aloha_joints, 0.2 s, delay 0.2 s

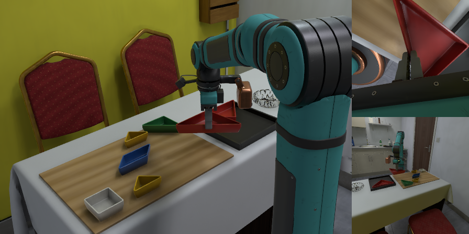R joints 23 -1 112 0 69 105, 579 -216 108, 0 0 -100, 79 -61 0, 4. Camera -222 442 672, 74 -50 -46, -57 -82 -4
[0.394, -0.024, 1.959, -0.002, 1.208, 1.836, 0.04]

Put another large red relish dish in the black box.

[0.428, 0.038, 1.899, -0.006, 1.202, 2.144, 0.00]
